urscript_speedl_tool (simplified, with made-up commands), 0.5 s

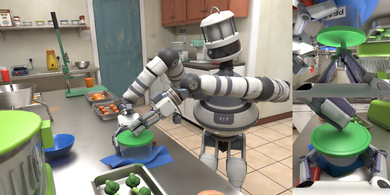R -57 355 663, 21 36 -91, -97 -1 -23, 104. L -52 283 650, -81 56 -16, 19 0 -98, 0. Camera 386, -1 27 96, 100 5 0

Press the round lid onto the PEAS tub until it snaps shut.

right: speedl(in_tool([0.000, 0.000, 0.000, 0.00, 0.00, 0.00]), a=5)
right: rq_move(42)
left: speedl(in_tool([0.004, 0.000, 0.003, 0.00, 0.00, 0.00]), a=5)
left: rq_move(253)
